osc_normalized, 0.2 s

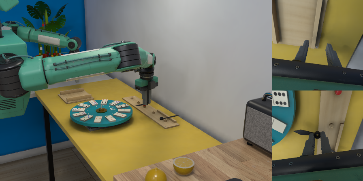R 702 -77 840, 1 0 -100, 97 24 1, 15. L 513 418 844, 0 0 -100, 2 100 0, 42. Base. Camera -94 -1458 1461, 44 83 -33, 88 -47 0

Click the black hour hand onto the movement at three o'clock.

[-0.204, 0.074, 0.129, -0.004, 0.004, 0.472, 0.88, 0.000, 0.000, 0.000, 0.000, 0.000, 0.000, 0.24, 0.000, 0.000, 0.000]
